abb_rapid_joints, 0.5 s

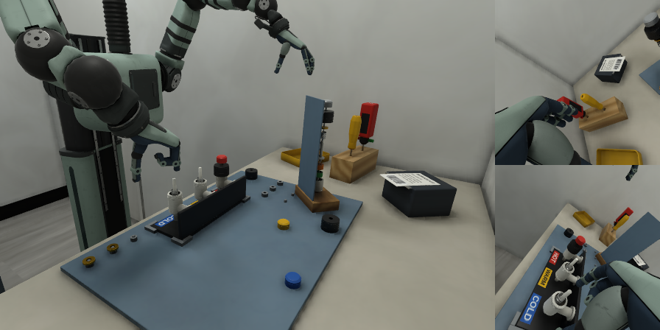R joints 162 35 -34 104 -33 -53 -71, 392 -367 147, -16 12 -98, 55 84 2, 46, tips 13 -1 105, 13 79 105, 5 37 63, -8 34 55. L joints 158 4 27 87 30 -34 -6, 571 114 318, 0 0 -100, -100 0 0, 81, tips 13 10 103, 18 -89 104, 3 -89 105, -11 -90 102. Torso joints 650. Base. Camera 691 -817 352, -25 91 -34, 96 27 2
T_ROB_R: MoveAbsJ [161.9,35.1,-34.3,104.1,-33.3,-52.7,-71.3], vmax, fine, tool0;
T_ROB_R: g_MoveTo 46.3;
T_ROB_R: Set_thumb [12.9,-1.2,104.5];
T_ROB_R: Set_index [13.0,78.8,105.2];
T_ROB_R: Set_middle [4.9,36.8,62.8];
T_ROB_R: Set_ring [-8.1,33.7,55.3];
T_ROB_L: MoveAbsJ [158.4,3.9,26.8,86.9,30.2,-34.1,-6.3], vmax, fine, tool0;
T_ROB_L: g_MoveTo 80.6;
T_ROB_L: Set_thumb [12.6,10.3,103.3];
T_ROB_L: Set_index [17.8,-89.0,104.3];
T_ROB_L: Set_middle [3.3,-89.5,105.3];
T_ROB_L: Set_ring [-10.6,-90.1,102.1];
Set_torso [650.3];
Set_base [0.0,0.0,0.0];

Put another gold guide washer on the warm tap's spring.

T_ROB_R: MoveAbsJ [156.6,38.4,-60.0,104.7,-53.7,-36.0,-76.2], vmax, fine, tool0;
T_ROB_R: g_MoveTo 28.3;
T_ROB_R: Set_thumb [12.5,11.5,104.5];
T_ROB_R: Set_index [12.7,66.2,105.3];
T_ROB_R: Set_middle [4.9,36.7,62.7];
T_ROB_R: Set_ring [-8.1,33.7,55.4];
T_ROB_L: MoveAbsJ [158.4,3.8,26.8,86.7,30.2,-34.2,-6.4], vmax, fine, tool0;
